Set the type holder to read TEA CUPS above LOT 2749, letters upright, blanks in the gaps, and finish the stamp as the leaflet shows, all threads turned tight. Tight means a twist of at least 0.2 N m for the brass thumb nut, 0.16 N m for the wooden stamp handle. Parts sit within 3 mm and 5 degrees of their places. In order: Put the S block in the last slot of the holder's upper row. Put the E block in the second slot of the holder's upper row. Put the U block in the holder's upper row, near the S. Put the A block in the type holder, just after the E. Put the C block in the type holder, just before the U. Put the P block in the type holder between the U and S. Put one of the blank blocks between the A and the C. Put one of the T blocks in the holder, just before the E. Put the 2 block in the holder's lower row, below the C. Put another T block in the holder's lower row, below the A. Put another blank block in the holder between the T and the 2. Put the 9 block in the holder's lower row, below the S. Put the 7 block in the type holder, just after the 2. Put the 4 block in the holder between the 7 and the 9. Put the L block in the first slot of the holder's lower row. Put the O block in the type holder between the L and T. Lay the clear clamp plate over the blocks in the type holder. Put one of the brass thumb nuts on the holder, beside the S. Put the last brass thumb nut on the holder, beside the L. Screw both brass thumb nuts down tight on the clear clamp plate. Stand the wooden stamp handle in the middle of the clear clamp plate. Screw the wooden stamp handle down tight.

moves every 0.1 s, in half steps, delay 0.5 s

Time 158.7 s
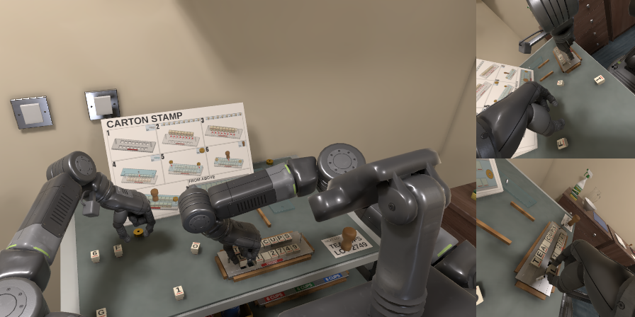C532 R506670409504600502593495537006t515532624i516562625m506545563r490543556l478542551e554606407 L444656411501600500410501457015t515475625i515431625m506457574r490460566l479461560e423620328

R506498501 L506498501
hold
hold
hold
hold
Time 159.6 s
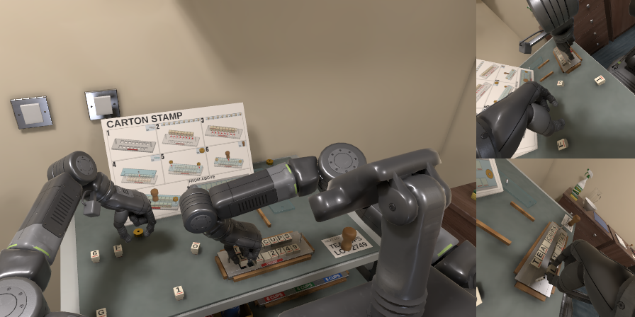C532 R506671409504600502593495537006t516533624i516562625m506545563r490543556l478542551e555606408 L444656412501600500410501457015t515475625i515431625m506457574r490460566l479461560e423620329

R503500499
R503502499
R503504499
R503504499e498514504
R503504499
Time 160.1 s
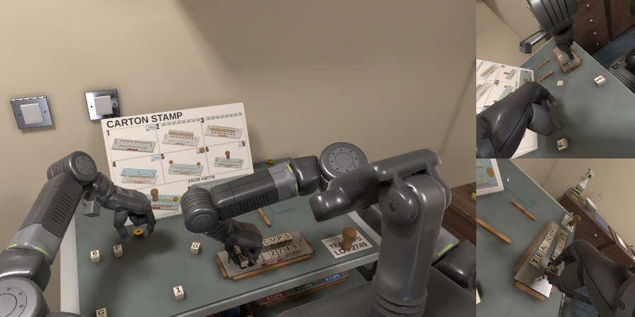C532 R506671409504600500592496538006t516533624i516562625m506545563r490543556l478542551e555606408 L444656412501600500410501457015t515475625i515431625m506457574r490460566l479461560e423620329

R503504499
R503506499
R503506499
L503496499
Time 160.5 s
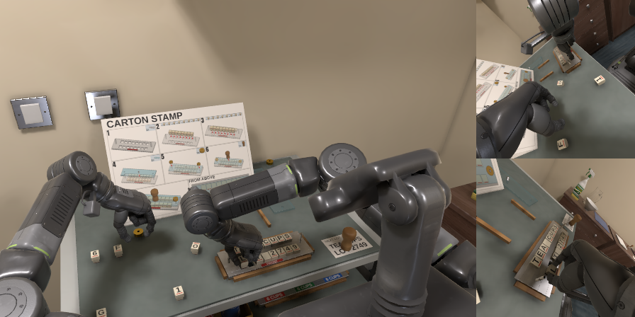C532 R506672409504600501592496538006t516533624i516562625m506545563r490543556l478542551e555607409 L444656412501600500410501457015t515475625i515431625m506457574r490460566l479461560e423620329

hold
hold
Rt501509497i501492497 Lt500502500i500499500
Rt500504499i500496499
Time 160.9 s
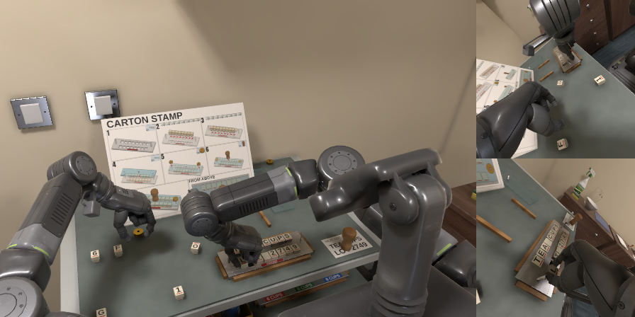C532 R506673409504600500592496538006t516533624i516562625m506545563r490543556l478542551e555609409 L444656412501600500410501457015t515475625i515431625m506457574r490460566l479461560e423620329

Rt500499500i500501500
Ri500501500
Rt500498500i500502500
Rt500497500i500502500
hold
Rt500497500
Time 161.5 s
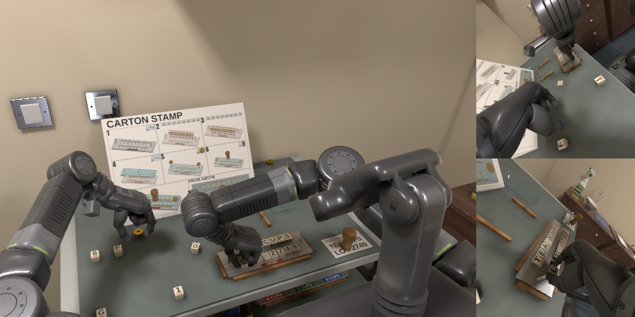C532 R506673409504600500592496538006t516533624i515562625m506545563r490543556l478542551e555609409 L444656412501600500410501457017t515476625i515430625m506457574r490460566l479461560e423620329

hold
hold
Rt501498501
R503490499
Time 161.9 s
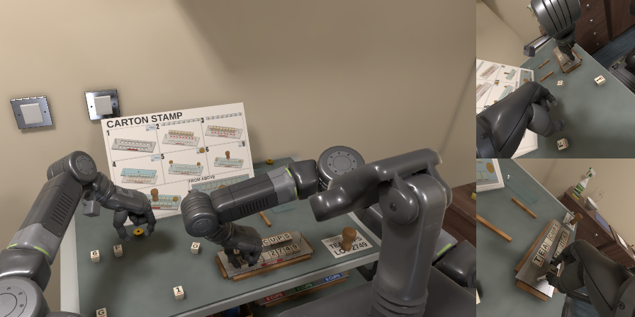C532 R506673409504600501592496538009t516530624i515565625m506545563r490543556l478542551e555609409 L444656412501600500410501457018t515477625i515430625m506457574r490460566l479461560e423620329

R503476499
R513454504t500499500m500499503r500498502l500499502e513462495 L509498500502494501500
R530438510499500502500t499500500m500500504r500499504l500499503e528444498 L518500504502486501500
R566440528i500501500m500497506r500497505l501497504e566442519 L535502510501472498500
R601456545499500502500m500500507r500499506l501499505e599448535 L552506517501458498500
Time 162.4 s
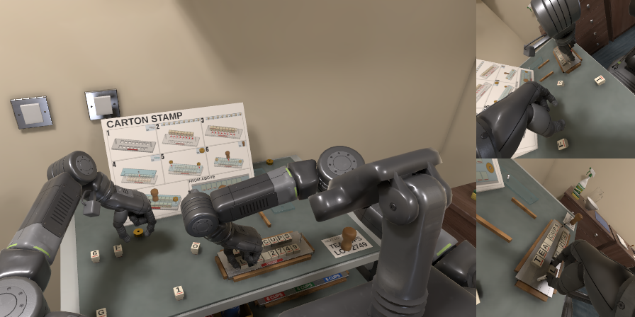C532 R506673409504600501592496538011t516529624i515565625m506545563r490543556l478542551e555609409 L444656412501600500410501457018t515477625i515430625m506457574r490460566l479461560e423620329

R617470553499500502500m500500505r500500504e606434521 L566510524500444500500
R617474553501500503500m500500503r500500504l500500503e605416496 L578510527503432499500
R598478541499500502500m500500502e588432488 L581512526504432497500
R578482532499500502500m500500502r500500502l500500502 L575512524505436498500
